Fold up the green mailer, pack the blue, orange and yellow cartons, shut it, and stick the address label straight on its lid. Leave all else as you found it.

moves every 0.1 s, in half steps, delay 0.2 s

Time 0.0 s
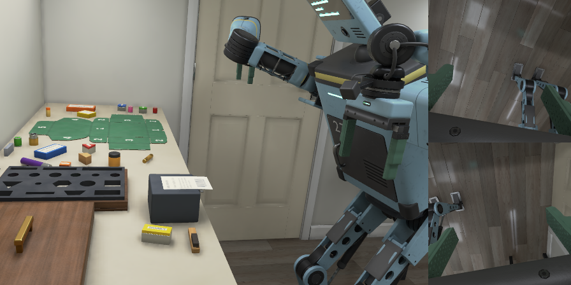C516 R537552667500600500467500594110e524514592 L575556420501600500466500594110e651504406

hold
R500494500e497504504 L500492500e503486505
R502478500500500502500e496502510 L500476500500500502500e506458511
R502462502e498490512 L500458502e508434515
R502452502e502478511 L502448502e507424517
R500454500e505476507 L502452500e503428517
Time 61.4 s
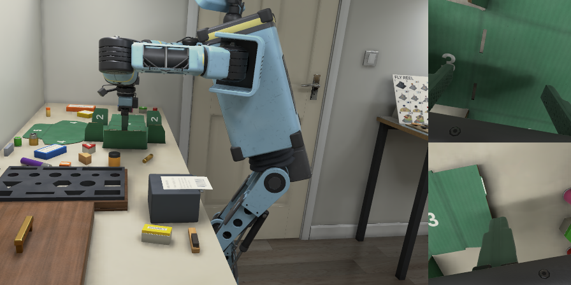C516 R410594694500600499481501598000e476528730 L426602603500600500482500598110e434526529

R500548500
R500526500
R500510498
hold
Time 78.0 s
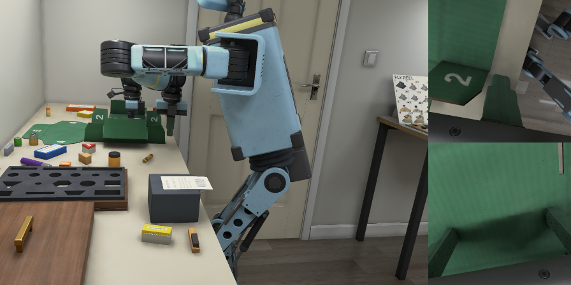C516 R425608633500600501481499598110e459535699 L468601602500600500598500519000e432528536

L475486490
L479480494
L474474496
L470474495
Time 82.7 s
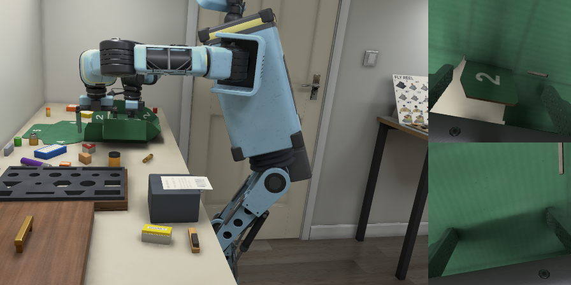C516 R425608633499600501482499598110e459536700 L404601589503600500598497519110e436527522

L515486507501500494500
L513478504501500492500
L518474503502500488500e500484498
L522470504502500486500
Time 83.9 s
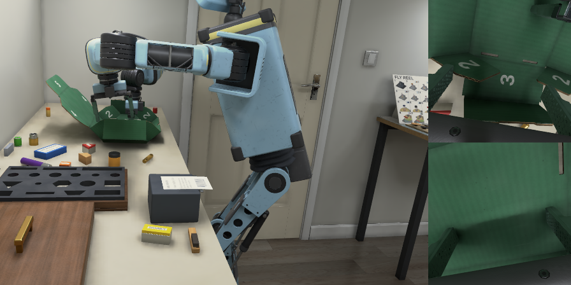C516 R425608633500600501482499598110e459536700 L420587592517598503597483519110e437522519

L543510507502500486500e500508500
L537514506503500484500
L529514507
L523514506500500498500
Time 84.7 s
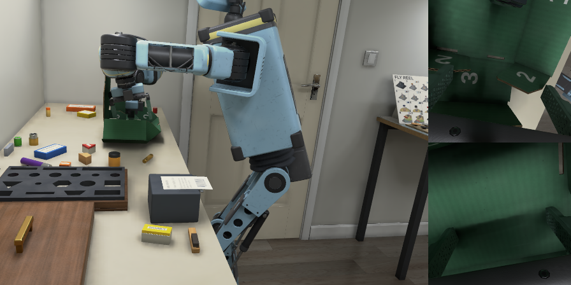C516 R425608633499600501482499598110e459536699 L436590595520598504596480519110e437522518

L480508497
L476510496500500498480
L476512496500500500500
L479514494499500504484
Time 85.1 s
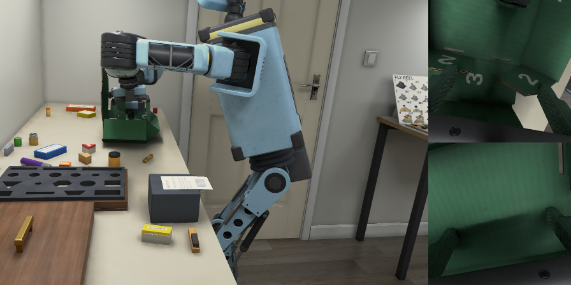C516 R425608633499600501482499598110e459536699 L435590595514599502597486519099e437522519

L475518494498500510500
L476518496495500515483
L478520496495500517500
L482518497498500514485
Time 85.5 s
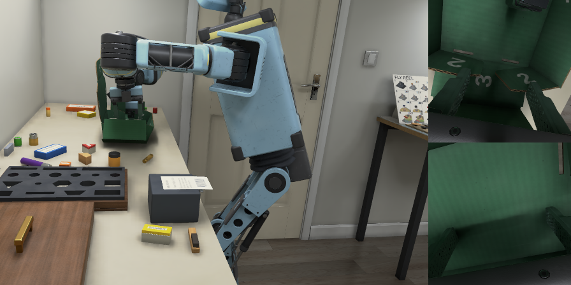C516 R425608633499600501482499598110e459536699 L431591594510599502598490519070e437522518

L486518498499500508500
hold
hold
hold
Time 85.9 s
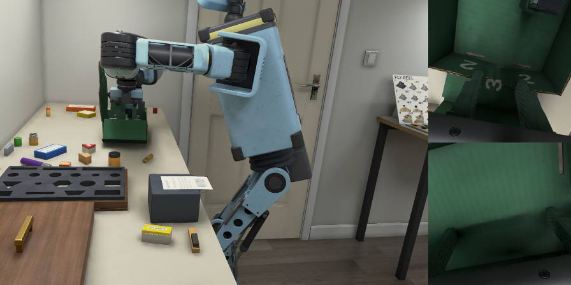C516 R425608633499600501482499598110e459536699 L428593594500600500598500519041e437522519

hold
L492514499
L492522499
L492526499
L492526497
hold
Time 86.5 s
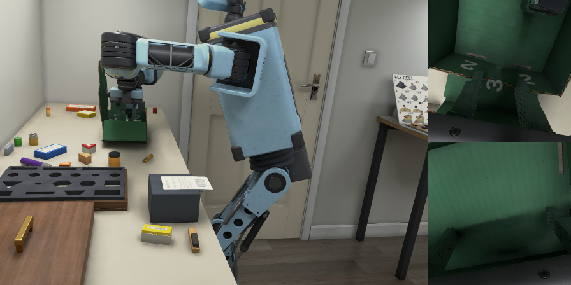C516 R425608633499600501482499598110e459536699 L428593594500600500598500519040e437522519

R502536500
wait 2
R500502500 L492526497
R500468500
R498422500 L492526497
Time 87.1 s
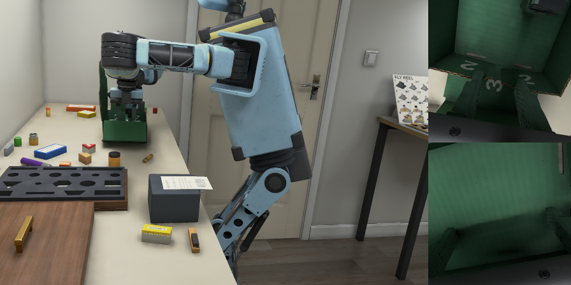C516 R425608633499600501482499598110e459536699 L428593594500600500598500519040e437522519

R495392503498500500500e501438516
R491392515496500501500e508436526 L492524497
R483400528489500502500e517450541
R466428557474502508500e536480577 L494526497
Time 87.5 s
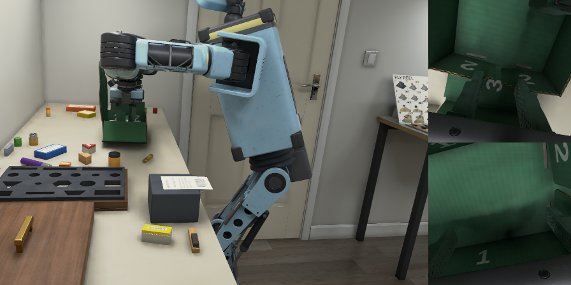C516 R425593634500600500481500598110e459528702 L428593594500600500598500519040e437522519

R451460583463504512500e555512605
R443478596457504515500e567530607
R446494590455504515500e568540591
R462542567466504506500e551554557
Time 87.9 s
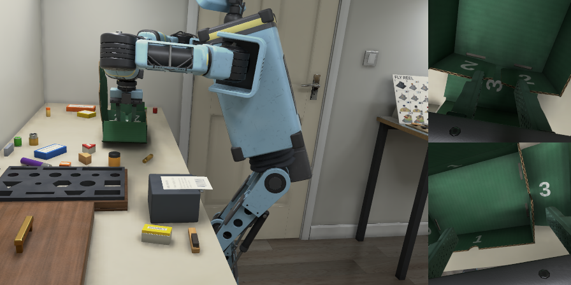C516 R419577645493598483482516597110e467523718 L428593594500600500598500519039e437522519

R479588539478502500500e530562525
R491598507486500498500e511554504
R498584488
R501562480
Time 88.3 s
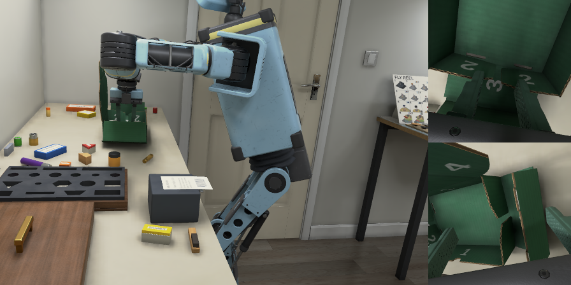C516 R411584660487590458482540590110e478533731 L428593594500600500598500519039e437522519

R501546480
R500526488
hold
hold
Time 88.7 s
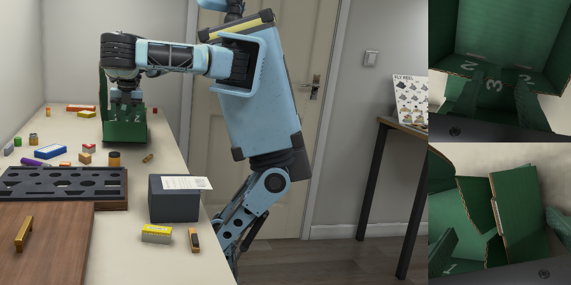C516 R412598657488589456483542589110e477541729 L428593594500600500598500519039e437522519

hold
hold
R496504499
R494506501
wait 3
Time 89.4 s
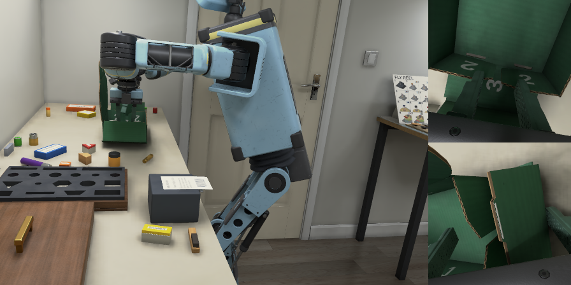C516 R412599657487589456483542589110e477541729 L428593594500600500598500519039e437522519

R499502484498500500500
R501498468
R502484466
R504472464
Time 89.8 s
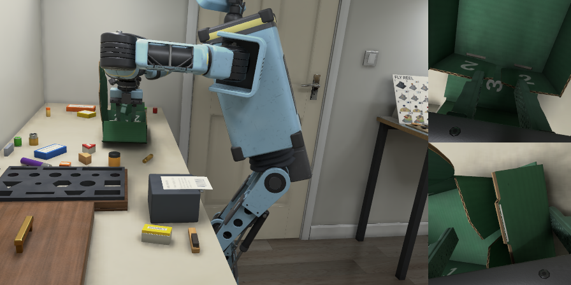C516 R412599655487589456483542589110e477542729 L428593594500600500598500519039e437522519

R504468464 L494526497
R504470464
R504478464
R504484466498500500500e488488488
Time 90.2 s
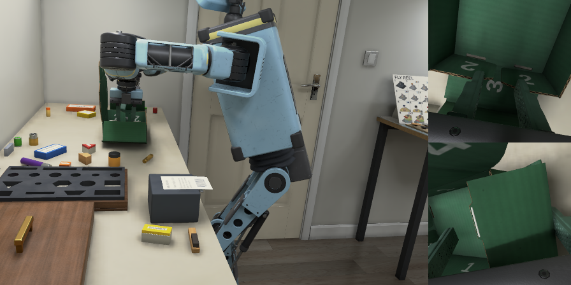C516 R413593648487589455483542589110e475540726 L428593594500600500598500519039e437522519

R502488476492500497500
R500490488487500496494
R496492501484500497500
R494494513484500497484 L494526497
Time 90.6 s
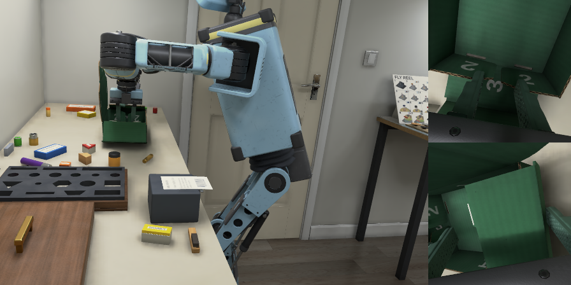C516 R414589642488587452483546587110e472538724 L428593594500600500598500519039e437522519

R493496517484500497500
R493500515486500498485
R494502513489502496500
R494504509492502497488
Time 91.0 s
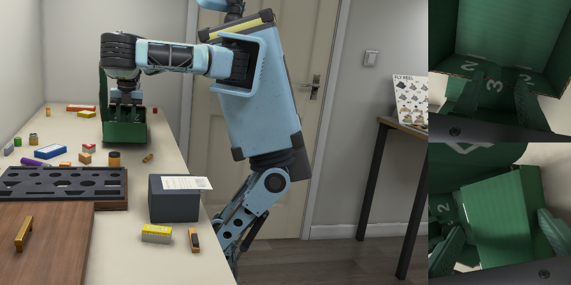C516 R414588644490581443484556582084e475541727 L428593594499600500598501519038e437522519

R495508505500500500500
R495508503506500501494
R496512501512500502500
R498514500518500503493
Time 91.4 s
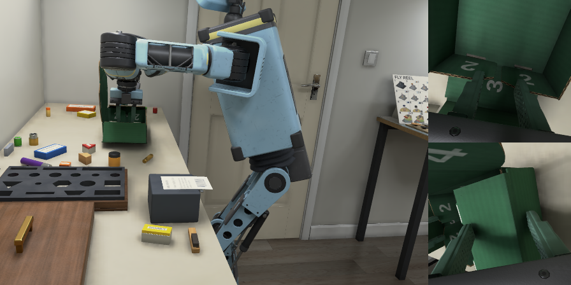C516 R413588646490580440485558580061e477542729 L428593594499600500598501519038e437522519

R499516496526500504500
R499518494530500505500
R499520496533500508500e475470478
R498524500534502512500
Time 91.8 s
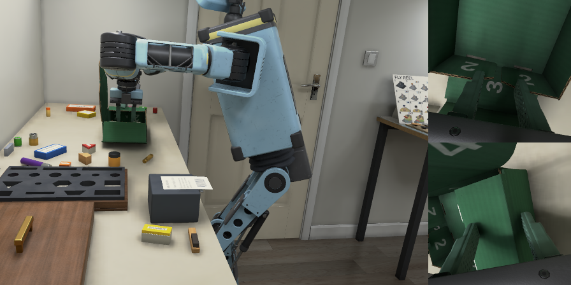C516 R413591646487588453483544588053e475540727 L428593595499600500598501519038e437522519

R498526502532504517500
R497528504529504521495
R495526505522504524500
R495526507516502525491
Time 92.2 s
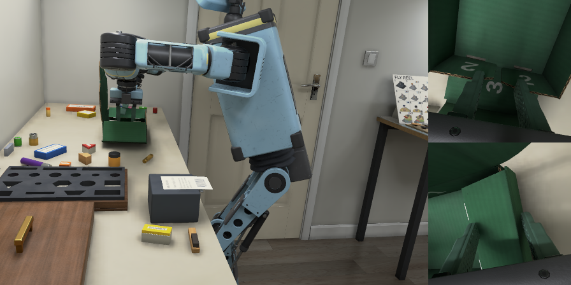C516 R413596646476594476482520596053e470534722 L428593595499600500598501519038e437522519

R494522511512502526500
R496520511507502528489
R496514513504502527500
R493510515502502525490e515512517
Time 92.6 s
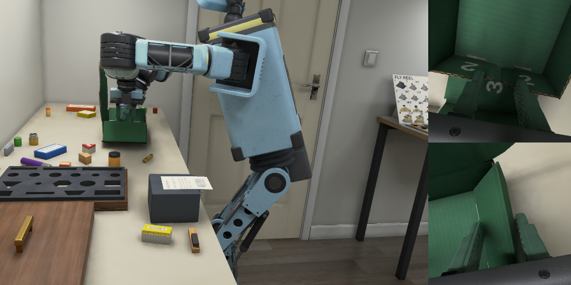C516 R413600648457589487481505598034e470535722 L428593594499600501598501519038e437522519

R493510515502502514500
R493510515501500504490
R493514515502500498490 L495528493
R494518511502502498490
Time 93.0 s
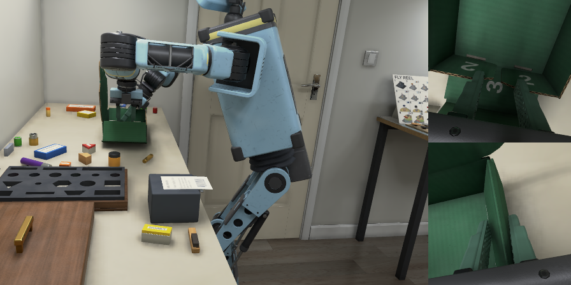C516 R413601649443582488481502598021e473538725 L428593594499600501598501519038e437522519

R494520509502502498491
R495520507503502496493
R495520505503502496494
R495520503501500496495
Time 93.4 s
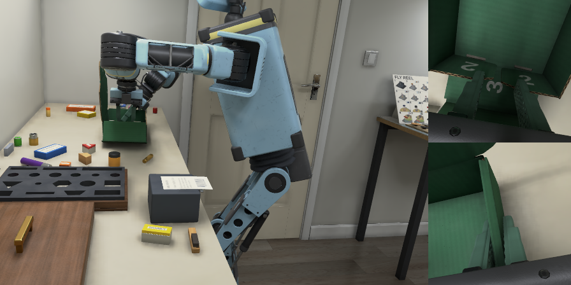C516 R413602651443581488481501598010e474539725 L428593594499600501598501519038e437522519

R495520503501500496495
R495520503501500496495
hold
hold
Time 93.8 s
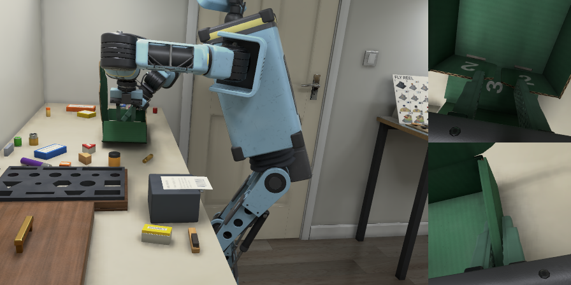C516 R412602651442581489481500598009e473539725 L428593594499600501598501519038e437522519

hold
R496530501
R496540501
R496548501
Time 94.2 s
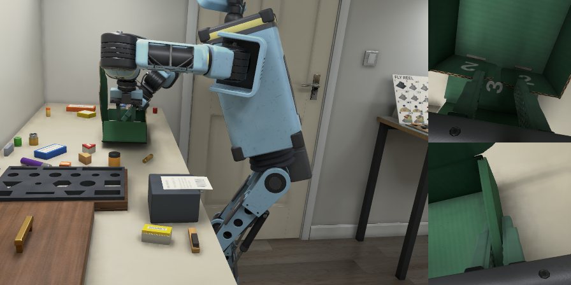C516 R412602651442581490481499598009e473539725 L428593594499600501598501519038e437522519

R495552503
hold
R498546502
hold
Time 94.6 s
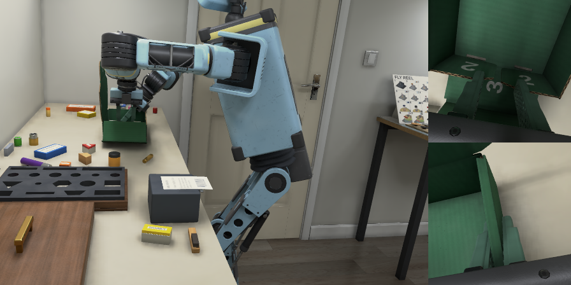C516 R412603651441580490482499598009e474541725 L428593594499600501598501519038e437522519

R498546502
hold
hold
R498546502499500494510
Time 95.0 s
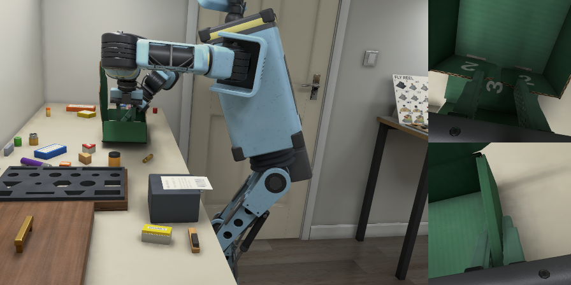C516 R412603651441580490482499598009e473541725 L428593594499600501598501519038e437522519

R498546502499500494504
hold
R493536503
hold
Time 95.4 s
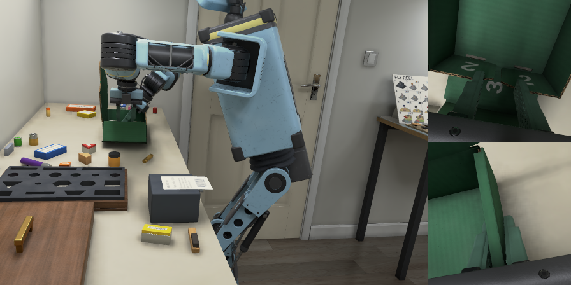C516 R413605650444582490482500598013e473541724 L428593594499600501598501519038e437522519

hold
R491536505 L495494495
R491540505 L495462493498498498507
R491540505 L493440495502488500500
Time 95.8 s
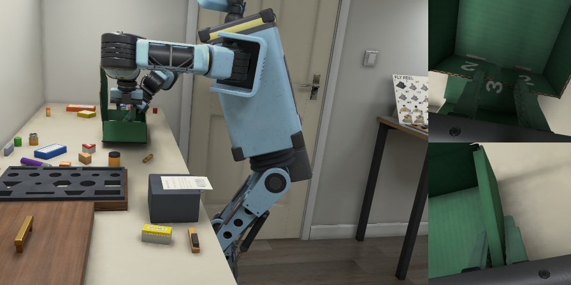C516 R413605650446583489481500598013e473541724 L428593594499600500598500519039e437522519

L495438493506476499511e512468476
L495458493512458498500e515480470
R491542505 L491480494516444499511e518494463
L490488496518438499500
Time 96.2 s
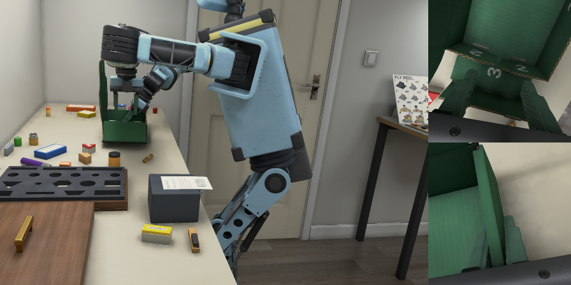C516 R413606650446583489481500598013e473541724 L428581592500600503595499532056e439517516

L490492496519436497511
R491544505 L491494492519436497500
L490494490518438499510
L491494490518438499500e521504469
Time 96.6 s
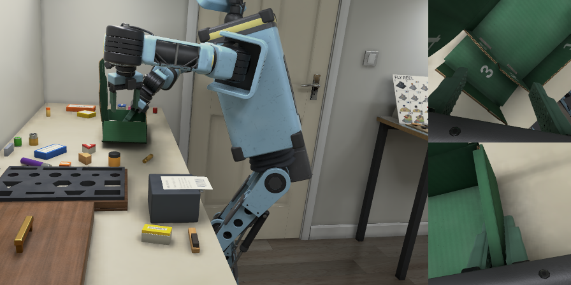C516 R413606650446584490481500598013e473541724 L427578591495599516569491571078e443517508

L489496492519436497511e521500471
L489498492519436497500e521502471
L489500492518438499511
L489504492518438499500
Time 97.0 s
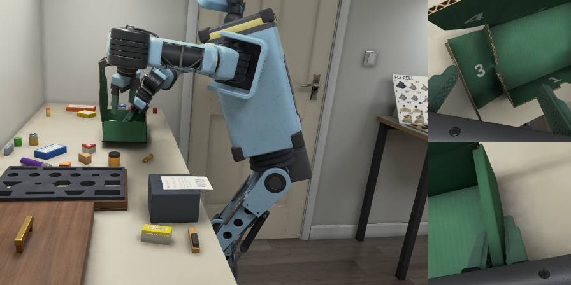C516 R413606650446584490481500598013e473541724 L426576589485596526528479594099e448518500

L490510490519440497500
L491546482518460499500
L493586479518484501500
L493594493512496500500e515542482
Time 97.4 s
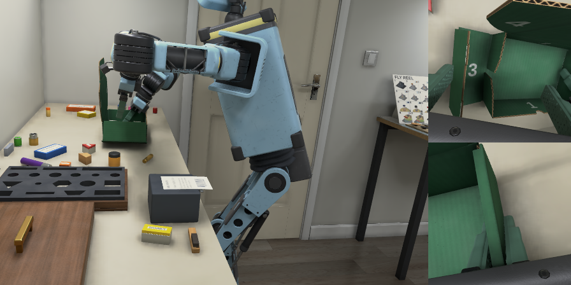C516 R413606650446584489481500598013e473540724 L425577587473592530486465593110e451520495

L492582511506500501500
L490564521502500500500
L490546521
L494526513
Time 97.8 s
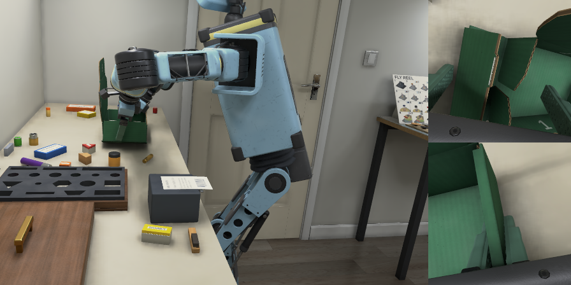C516 R413606650447584489481500598013e473541724 L425596586472589536483458589110e454529492

hold
hold
hold
hold
hold
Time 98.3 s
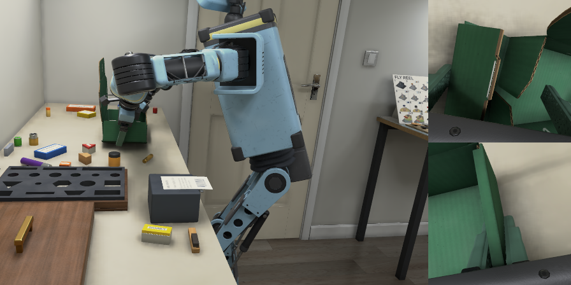C516 R413606650446584490481500598013e473541724 L424600588471589536483458589110e452533495

L494504501
hold
L494504501
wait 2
L493502519
L490500535
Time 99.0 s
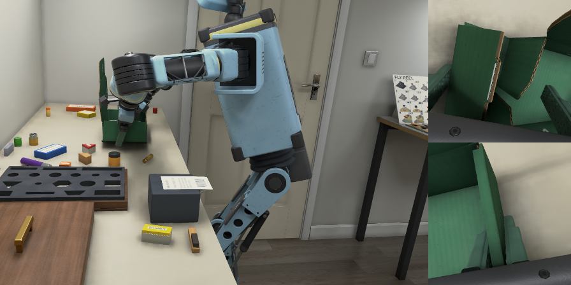C516 R413606650446584490481500598013e473541724 L424600588471589536483458589110e452533495

L489486539
L490472537
L490468533e482482523
L488472534e480482525
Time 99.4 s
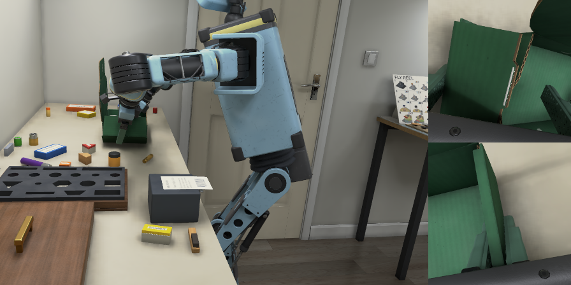C516 R413606650446584489481500598013e473541724 L423598593472589535483459589110e449533499

L488478536e479488529
L488484534502500500500e483496528
L489486527508500501500e494498509
L492490513514500502494
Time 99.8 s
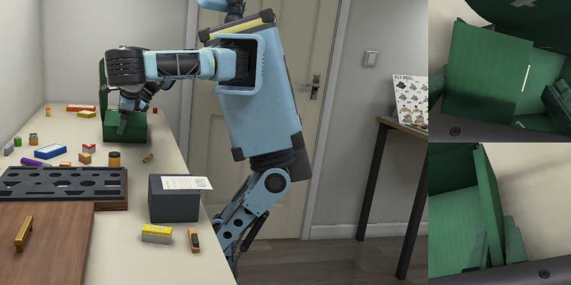C516 R413606651447584489481500598013e473541724 L422592600472589536483458589110e444530505

L494494497516500503500
L498496489516500503484
L498498486514500502500
L498500486514502502485
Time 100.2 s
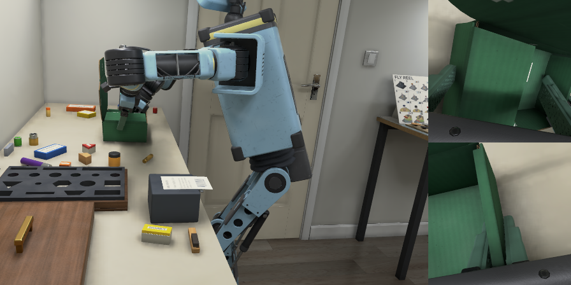C516 R413606651447584489481501598013e473541724 L421589603470585543483451585104e445530504

L498502488512502502500
L497504491508500501488
L497508495500500500500
L496510499492500497493
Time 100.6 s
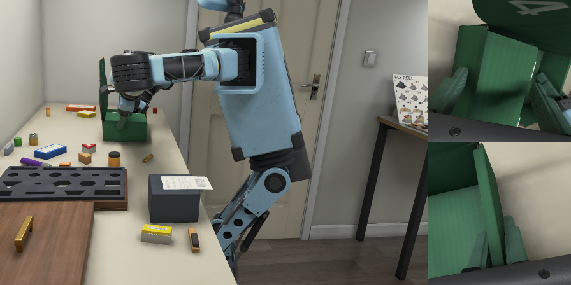C516 R413606651447584489481501598013e473541724 L422588600469580552485442580077e451532496

L496512501487500496500
L495514503483500495494
L495516503477500494500
L495518507472500495500
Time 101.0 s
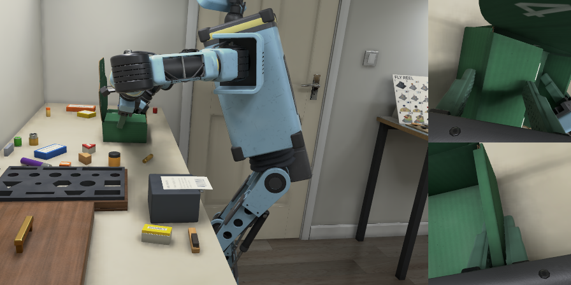C516 R413606650447584489481500598013e473541724 L422590598469582548485446583060e450532497

L495524507466498496500e459484562
L495530507464496500500e457484572
L495532503465496504500
L496534499466496508494
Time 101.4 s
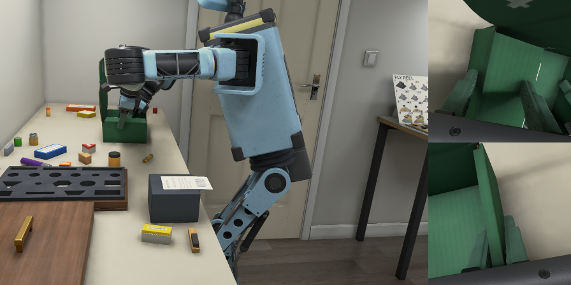C516 R413606650446584490481500598013e473541724 L422592598472591529483465592054e443529507

L497532495471496513500
L497526493477496518490
L497526491478498521500
L497522491482498521490
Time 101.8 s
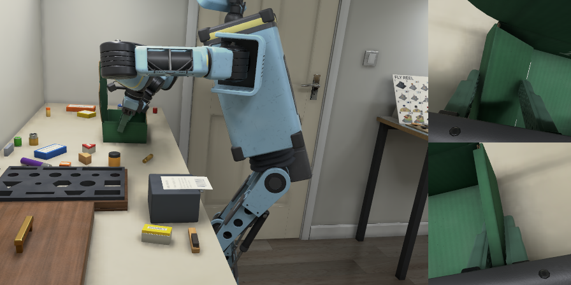C516 R413606650447584490481500598013e473541724 L422598598465593505481488598048e436528521

L498516489486498524489
L498512489488500522490e493504529
L498512488492500513490
L496512489497500504490
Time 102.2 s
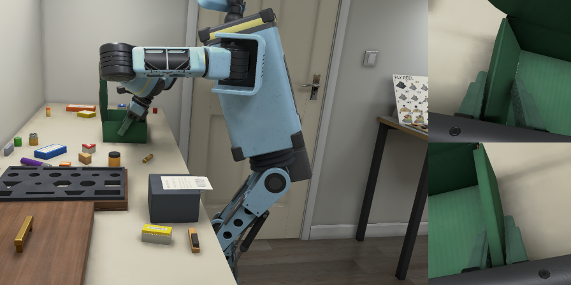C516 R413606650447584490481500598013e473541724 L423601596449585492481498598031e434530529

L496516489498500500490
L495520493498498498490
L495520495498498498491
L494522499500500498492
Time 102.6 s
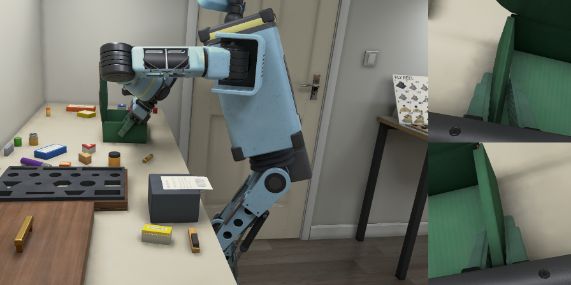C516 R413606650447584490481500598013e473541724 L423602594443581489482500598018e433530531

L494522499501500496493
L494520501499498496494
L493520503499498496495
hold
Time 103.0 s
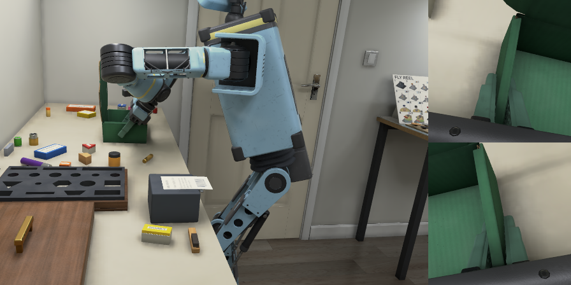C516 R413606650447584490481500598013e473541724 L423603594442581490481499598010e434531530

hold
L493520503
L493530503
L493538503
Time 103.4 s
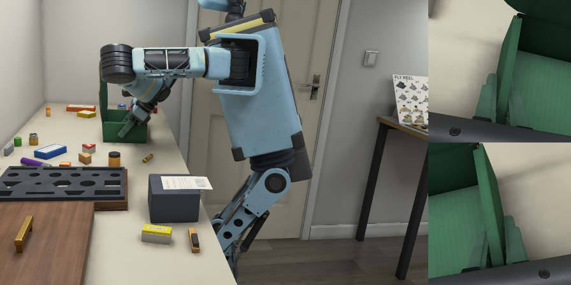C516 R413606650447584490481500598013e473541724 L423603593442581489481500598008e434531530

L493544503
L493544503
hold
hold
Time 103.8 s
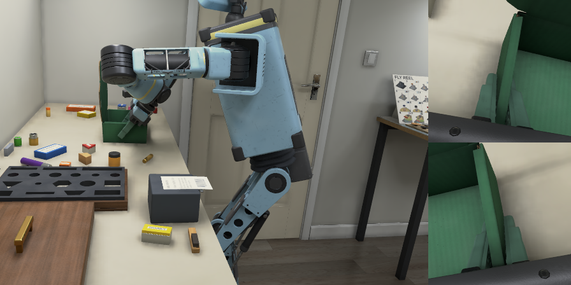C516 R413606650446584490481500598013e473541724 L423604593442580489482500598009e434532531

L493538503
hold
hold
L493538503499500496510
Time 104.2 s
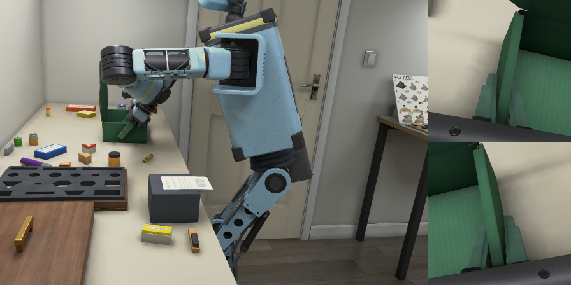C516 R413606650446584490481500598013e473541724 L423604593442581489481500598009e434532530

L493538503499500496504
hold
L490528500
L490530500
